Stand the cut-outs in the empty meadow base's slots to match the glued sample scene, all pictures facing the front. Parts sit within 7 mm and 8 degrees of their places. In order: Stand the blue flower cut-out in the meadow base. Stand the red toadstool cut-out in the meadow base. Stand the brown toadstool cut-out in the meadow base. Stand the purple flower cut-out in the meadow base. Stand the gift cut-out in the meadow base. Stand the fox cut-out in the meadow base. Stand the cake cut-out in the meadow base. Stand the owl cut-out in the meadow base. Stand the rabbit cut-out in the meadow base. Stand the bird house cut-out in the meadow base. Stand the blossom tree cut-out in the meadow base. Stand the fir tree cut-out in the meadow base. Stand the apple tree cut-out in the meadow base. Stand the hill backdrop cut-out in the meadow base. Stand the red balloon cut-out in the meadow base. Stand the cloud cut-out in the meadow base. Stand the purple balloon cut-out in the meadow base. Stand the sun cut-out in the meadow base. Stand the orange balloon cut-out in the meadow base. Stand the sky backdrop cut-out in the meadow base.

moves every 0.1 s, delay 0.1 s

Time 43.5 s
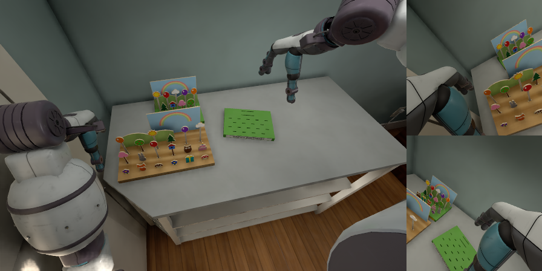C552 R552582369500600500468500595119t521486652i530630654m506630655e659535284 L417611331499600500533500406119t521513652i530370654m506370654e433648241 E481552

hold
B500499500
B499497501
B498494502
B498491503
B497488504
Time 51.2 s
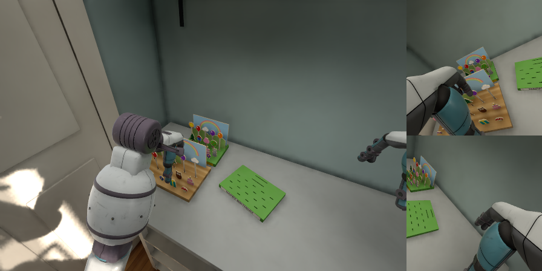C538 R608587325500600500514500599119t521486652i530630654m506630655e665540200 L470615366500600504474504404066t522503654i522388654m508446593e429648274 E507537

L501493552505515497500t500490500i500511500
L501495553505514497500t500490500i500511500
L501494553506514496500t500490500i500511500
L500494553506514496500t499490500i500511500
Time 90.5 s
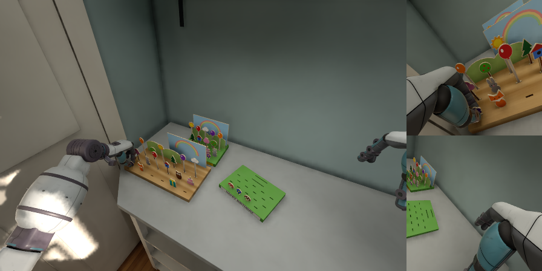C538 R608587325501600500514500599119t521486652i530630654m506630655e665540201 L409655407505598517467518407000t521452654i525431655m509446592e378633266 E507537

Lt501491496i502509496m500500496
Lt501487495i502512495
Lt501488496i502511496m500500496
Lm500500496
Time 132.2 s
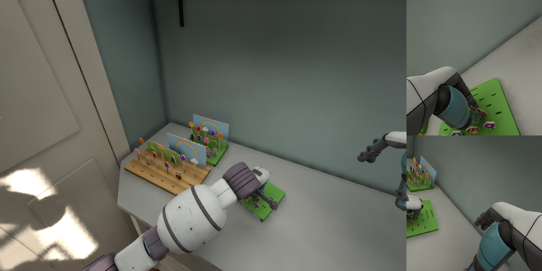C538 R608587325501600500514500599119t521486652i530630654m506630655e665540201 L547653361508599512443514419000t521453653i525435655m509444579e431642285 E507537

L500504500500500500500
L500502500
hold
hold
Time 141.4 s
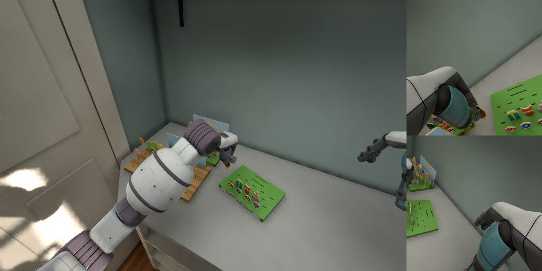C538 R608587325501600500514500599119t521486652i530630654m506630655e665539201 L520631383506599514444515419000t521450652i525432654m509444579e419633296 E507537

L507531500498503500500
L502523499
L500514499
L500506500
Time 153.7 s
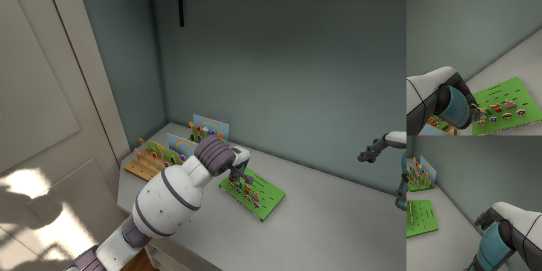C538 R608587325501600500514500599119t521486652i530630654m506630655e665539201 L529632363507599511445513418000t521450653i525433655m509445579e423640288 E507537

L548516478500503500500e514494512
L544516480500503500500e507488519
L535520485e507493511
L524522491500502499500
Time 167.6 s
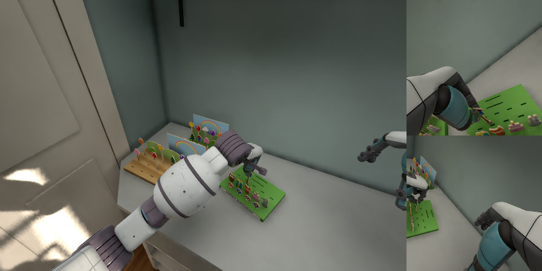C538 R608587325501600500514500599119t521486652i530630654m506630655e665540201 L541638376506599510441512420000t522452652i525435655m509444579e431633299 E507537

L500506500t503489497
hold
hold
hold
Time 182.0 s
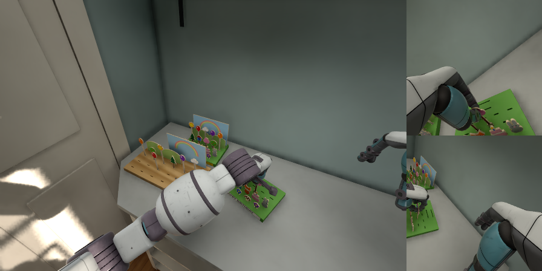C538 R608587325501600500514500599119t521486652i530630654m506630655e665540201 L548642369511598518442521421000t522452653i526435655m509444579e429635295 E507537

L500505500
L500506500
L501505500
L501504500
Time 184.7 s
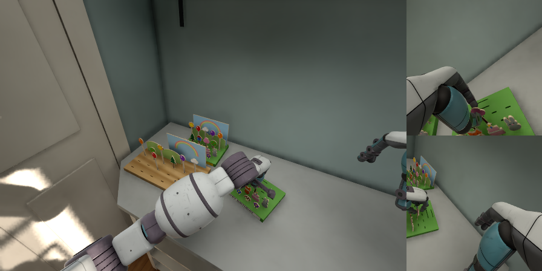C538 R608587325501600500514500599119t521486652i530630654m506630655e665540201 L548644369512598518441522422002t522459653i524426655m509446591e428636294 E507537

L487478506499499501500e493490512
L473481512497497502500e485488513
L461486516494496503500e480487512
L454488520491496505500
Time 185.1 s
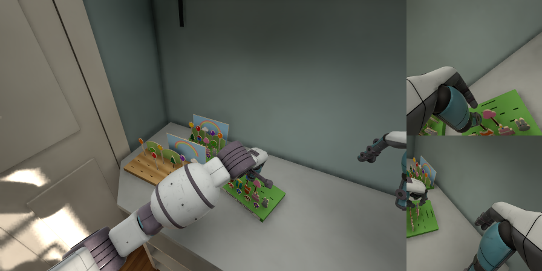C538 R608587325500600500514500599119t521486652i530630654m506630655e665540201 L542636371510598517443519420003t521459654i524425655m509446593e425632298 E507537

L452488522489495507500
L451488522488495508500
L451487521488495508500
L451487522490495507500
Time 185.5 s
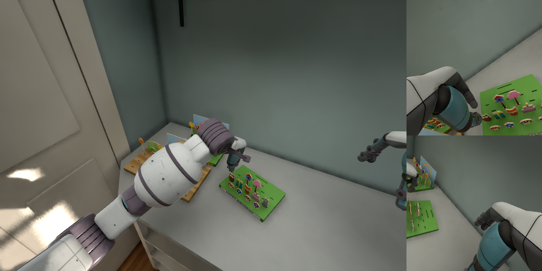C538 R608587325500600500514500599119t521486652i530630654m506630655e665540200 L522631379501600503447503415003t521458654i524425655m509446593e418625304 E507537

L451487521492496505500
L449488521496495502500
L449488520500495500500
L449488519505495498500e463492491
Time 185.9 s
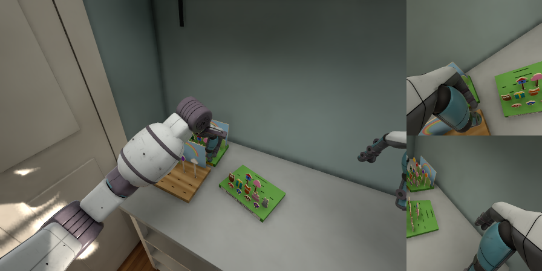C538 R608587325500600500514500599119t521486652i530630654m506630655e665540200 L501625387495599492453490412003t521458654i524425655m509446593e409618308 E507537

L449488518508495497500
L448489517510496496500
L448493517510496496500
L450501517510495496500
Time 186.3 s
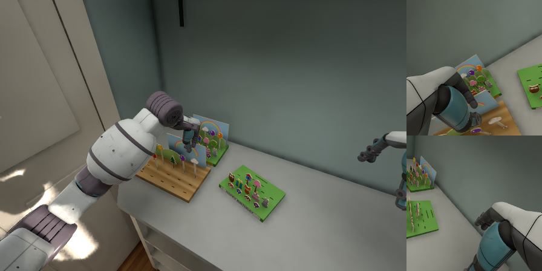C538 R608587325500600500514500599119t521486652i530630654m506630655e665540200 L480620396499600501459501409003t521458654i524425655m509446593e393616303 E507537

L453511516508495497500
L464523513504496498500
L476529509502497500500
L489529504501498500500
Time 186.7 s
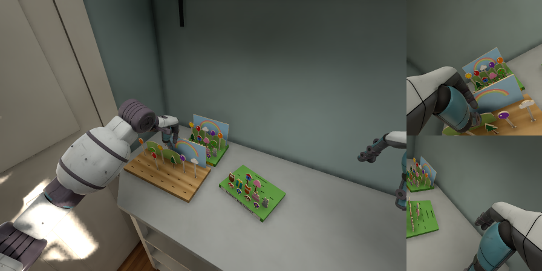C538 R608587325500600500514500599119t521486652i530630654m506630655e665540201 L461624403504599512465512407003t521458654i524425655m509446593e381618293 E507537

L496523502500498500500
L500514501
L500505500
hold
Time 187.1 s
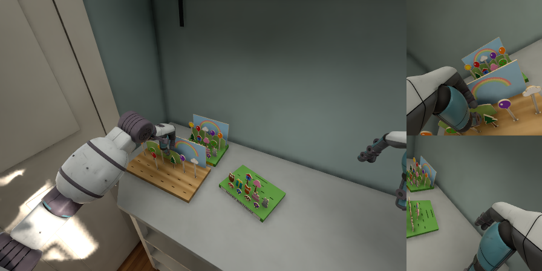C538 R608587325500600500514500599119t521486652i530630654m506630655e665540200 L458633404503599512468512406003t521458654i524425655m509446593e380621289 E507537

hold
L502507499500501500500
L505514498
L505523498501501500500
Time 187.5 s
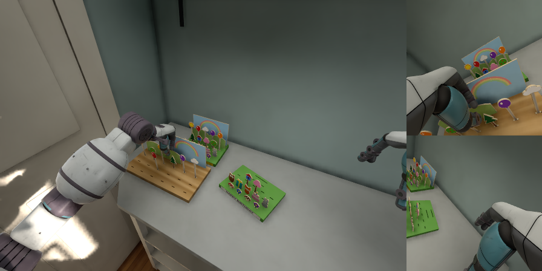C538 R608587325501600500514500599119t521486652i530630654m506630655e665540201 L458634404503599512467512406003t521458654i524425655m509446593e380621288 E507537

L503525499501501500500
L501523499
L501516499
L501509500
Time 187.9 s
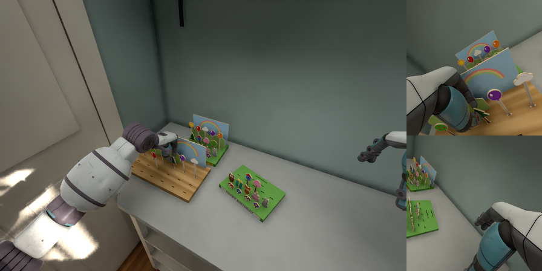C538 R608587325501600500514500599119t521486652i530630654m506630655e665540200 L459644403503599513466513407003t521458654i524425655m509446593e381624285 E507537

L500503500
hold
hold
Lt500497500i500502500
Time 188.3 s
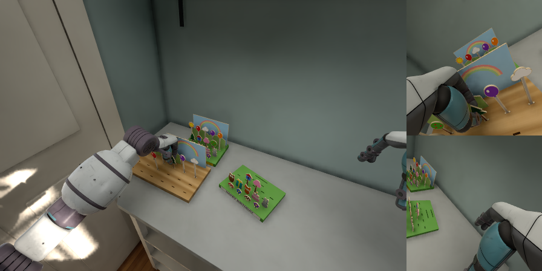C538 R608587325501600500514500599119t521486652i530630654m506630655e665540201 L459646403503599513466513407003t521458654i524425655m509446593e381625284 E507537

Lt500494500i500505500
Lt500494500
Lt500494500i501505500
Lt500494499i501505500
Li501505500
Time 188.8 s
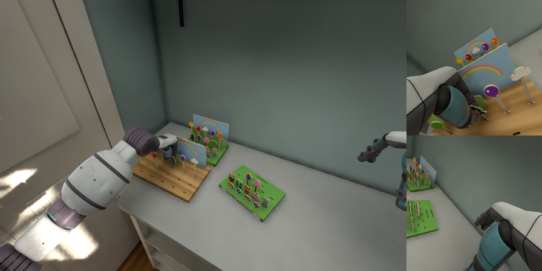C538 R608587325501600500514500599119t521486652i530630654m506630655e665540200 L459646403503599513466513407000t521453654i524430655m509446593e381625284 E507537

Li500504499m500500499
Lt501492497i501508496m500500497
Lt502488496i502512495m500501496
Lt502488495m500500496
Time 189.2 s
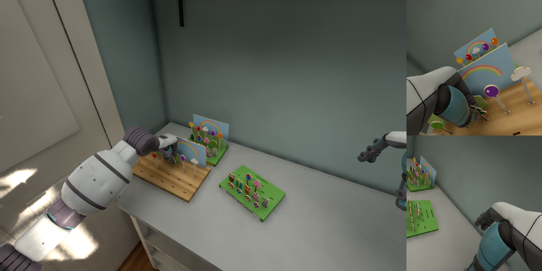C538 R608587325501600500514500599119t521486652i530630654m506630655e665540201 L459646403504599513466513407000t521451654i524432656m509446593e381625284 E507537

Lm500500496
Lt501489496m500500496
Lm500500496
Lm500500496
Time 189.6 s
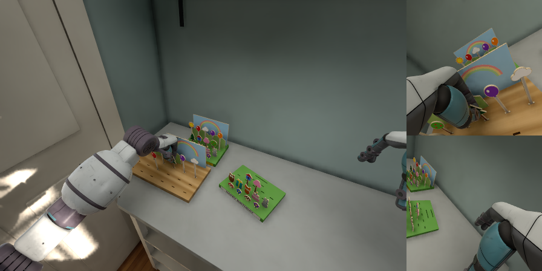C538 R608587325501600500514500599119t521486652i530630654m506630655e665540200 L459646403503599513466513407000t521450653i525432655m509446587e381625284 E507537

L500499500
L500492500m500500496
L500484500
L501474500
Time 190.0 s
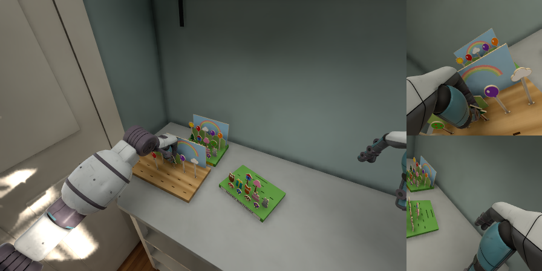C538 R608587325501600500514500599119t521486652i530630654m506630655e665540200 L459645403504599513466513407000t521450653i525432655m509446582e381625284 E507537

L502468500t502488497m500499498
L506459499
L511454497500501500500
L521454495500503500500
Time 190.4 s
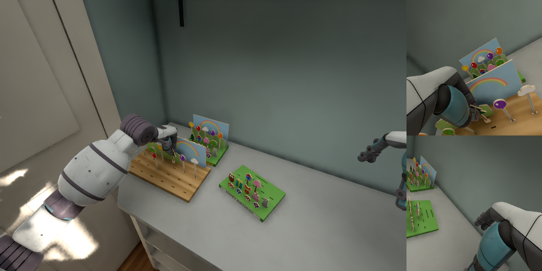C538 R608587325501600500514500599119t521486652i530630654m506630655e665540201 L461632403504599513466513407000t521450653i525432655m509445579e381621289 E507537

L531459493499504500500e514487524
L541470490499505500500e520492524
L547481488500505500500e525497520
L552495486500506500500
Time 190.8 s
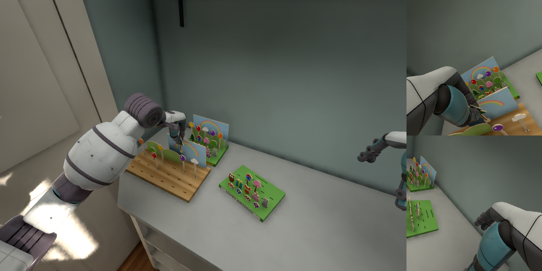C538 R608587325501600500514500599119t521486652i530630654m506630655e665539201 L472615400504599513461513409000t521449653i525432655m509445579e387616298 E507537

L552500487500506500500
L551509487499506500500
L551512487500505500500
L551514487500505500500
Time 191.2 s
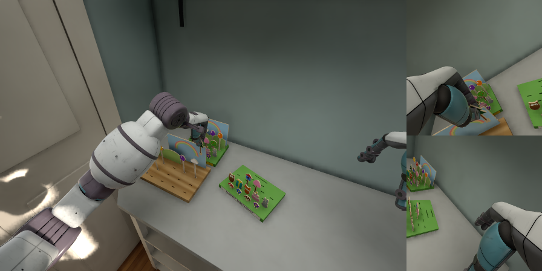C538 R608587325501600500514500599119t521486652i530630654m506630655e665539201 L494615395505599512454513412000t521449653i525432655m509445579e399619304 E507537

L551515487500506500500
L551515487500506499500
L550516487500505499500
L545520488500505499500
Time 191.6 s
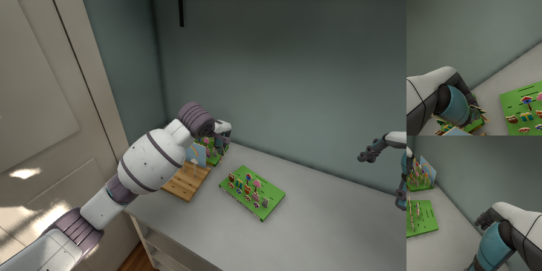C538 R608587325501600500514500599119t521486652i530630654m506630655e665539201 L515621389506599511447512416000t521449653i525432655m509445579e413623306 E507537

L539525490500505500500
L527529493500504500500
L517529495500504499500e505508493
L507524498
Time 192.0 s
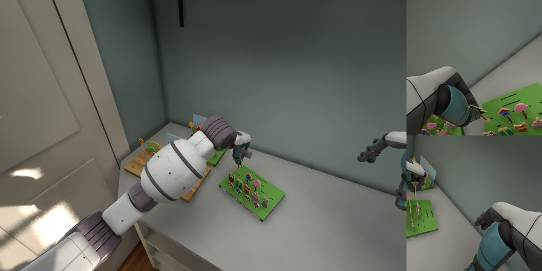C538 R608587325501600500514500599119t521486652i530630654m506630655e665539201 L531630385506599510442512419000t521449653i525432655m509445579e423626305 E507537

L502517499
L500509500
hold
hold
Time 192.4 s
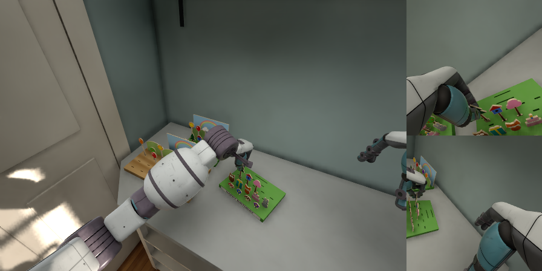C538 R608587325501600500514500599119t521486652i530630654m506630655e665540201 L534639384507599510440512421000t521449653i525432655m509445579e423629302 E507537

hold
L498505500500499501500
L498509500500498501500
L498511500
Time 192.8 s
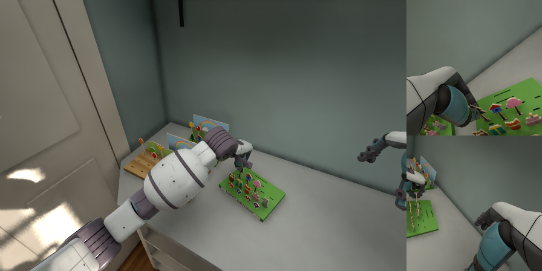C538 R608587325501600500514500599119t521486652i530630654m506630655e665540201 L534640384506599510441512420000t521449653i525432655m509445579e423629302 E507537

L499509500
hold
L500502499
hold
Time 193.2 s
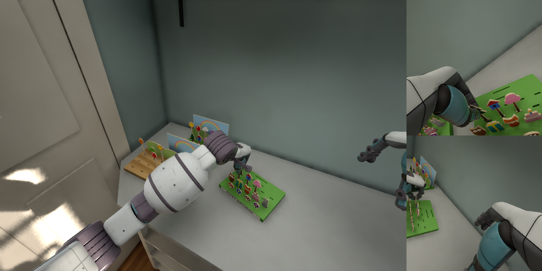C538 R608587325501600500514500599119t521486652i530630654m506630655e665540201 L533643384506599510441512420000t521449653i525432655m509445579e423630300 E507537

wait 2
L500501501
L501501501
L501502501
L501503501t503489496i502512495m500499499
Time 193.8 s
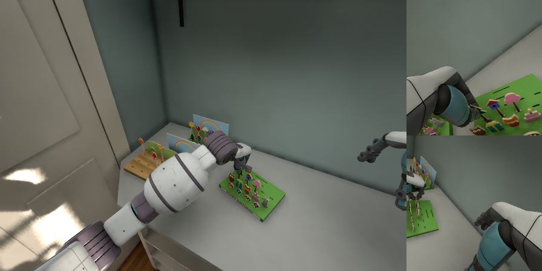C538 R608587325501600500514500599119t521486652i530630654m506630655e665540201 L533644384506599510441512420000t521449653i525432655m509445579e423630300 E507537

L501505500
L501505500
L500506500
L500506500500499500500
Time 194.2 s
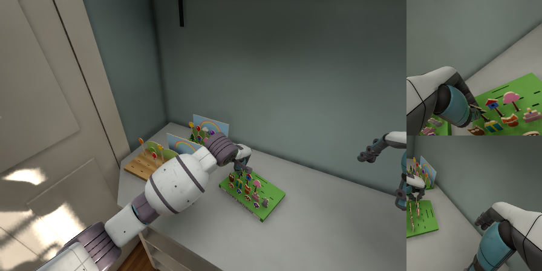C538 R608587325501600500514500599119t521486652i530630654m506630655e665540201 L534646384506599510441512420000t522449653i525432655m509444578e423631300 E507537

L500505500
L500503500
hold
hold
Lt502491497i501510497
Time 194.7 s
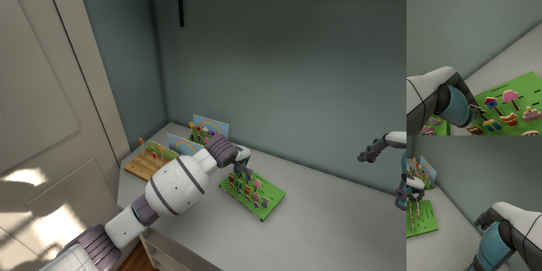C538 R608587325501600500514500599119t521486652i530630654m506630655e665540201 L534647384506599510442512419000t522449653i525432654m509444578e423631299 E507537

Lt501496499i501504499
Lt500501500i501500500
Li500500499
Lt500501500i499499500
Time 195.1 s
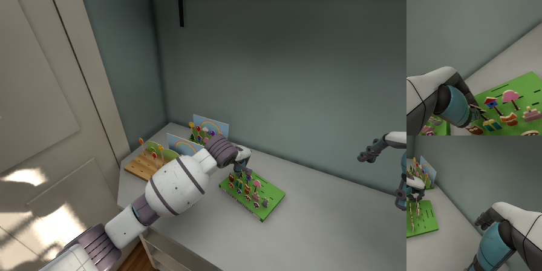C538 R608587325501600500514500599119t521486652i530630654m506630655e665540201 L534647384506599510442512419000t521450653i525430655m509444578e423631299 E507537

Lt500501500i499499500
Lt501502500i500498500
Lt501507500i500495500m500500502
Lt500507500m500500505
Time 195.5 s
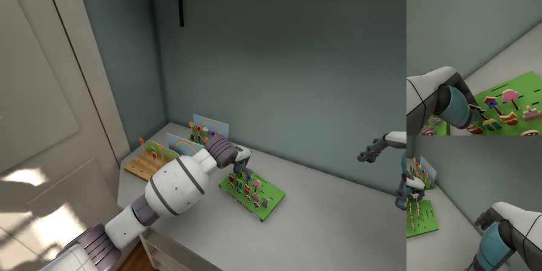C538 R608587325501600500514500599119t521486652i530630654m506630655e665540201 L534647384506599510442512419000t521452653i524429655m509444578e423631299 E507537

Li499497500m500501506
Lm500502509
Lm500501505
hold
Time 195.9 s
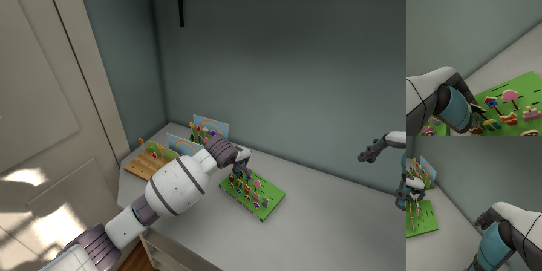C538 R608587325501600500514500599119t521486652i530630654m506630655e665540201 L534647384506599510442512419003t521458653i524425655m509446587e423631299 E507537

Lm500500503
Lm500500503
L500495500
L500489500m500500503
